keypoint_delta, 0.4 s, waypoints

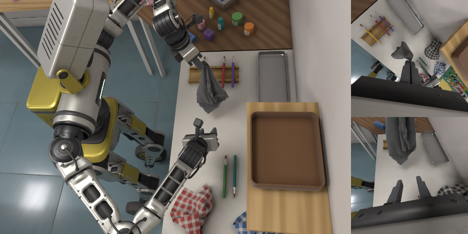R -63 1033 471, 23 68 70, 97 -23 -11, 36. L -69 836 622, 34 94 -4, 45 -20 -87, 2. Base. Camera 1222, -15 88 46, 98 17 0

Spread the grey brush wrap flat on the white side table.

R519493549496480518488486519 L500500500502499496498501504
